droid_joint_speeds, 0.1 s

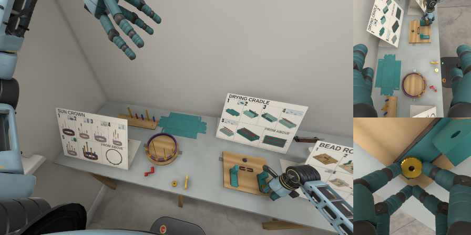R joints -3 54 -19 97 -130 77 -118, 374 -387 40, 0 0 -100, 71 -70 0, 21, tips 18 -19 130, 19 18 130, -19 5 130, -19 -4 130. L joints 104 53 -58 86 -51 95 -129, 455 162 644, 9 -73 -68, -99 -2 -11, 112, tips 19 66 131, 19 -66 131, -19 -66 131, -19 66 131. Torso joints 813. Base. Camera 131 15 732, 66 14 -74, 21 -98 0

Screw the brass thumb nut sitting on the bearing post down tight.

[-0.09, -0.08, 0.12, 0.05, -0.09, 0.05, 0.73, 0.95, 0.000, 0.000, 0.000, 0.000, 0.000, 0.000, 0.000, 0.000, 0.000, 0.000, 0.000, 0.000, 0.00, 0.00, 0.00, 0.01, 0.00, 0.00, 0.01, 0.00, 0.000, 0.000, 0.000, 0.000, 0.000, 0.000, 0.000, 0.000, 0.000, 0.000, 0.000, 0.000, 0.000, 0.000, 0.000, 0.00]
